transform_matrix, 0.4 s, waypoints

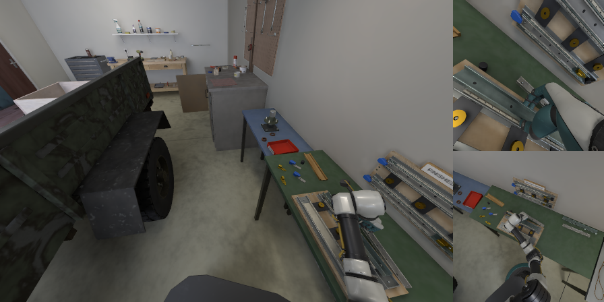R 468 -445 51, -5 13 -99, 33 -93 -14, 26, tips 15 26 124, 24 67 126, 7 67 126, -10 43 56, -22 42 51. Base. Camera 76 12 698, 75 16 -64, 20 -98 0
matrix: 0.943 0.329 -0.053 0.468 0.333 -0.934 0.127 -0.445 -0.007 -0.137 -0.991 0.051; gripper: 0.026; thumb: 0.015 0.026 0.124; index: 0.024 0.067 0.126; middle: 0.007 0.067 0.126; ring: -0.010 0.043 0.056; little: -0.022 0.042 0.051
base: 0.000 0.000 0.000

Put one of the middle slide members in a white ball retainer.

matrix: 0.943 0.334 -0.003 0.466 0.334 -0.943 -0.001 -0.441 -0.003 0.000 -1.000 0.048; gripper: 0.011; thumb: 0.021 0.067 0.104; index: 0.021 0.045 0.118; middle: 0.006 0.045 0.115; ring: -0.010 0.044 0.056; little: -0.021 0.041 0.051
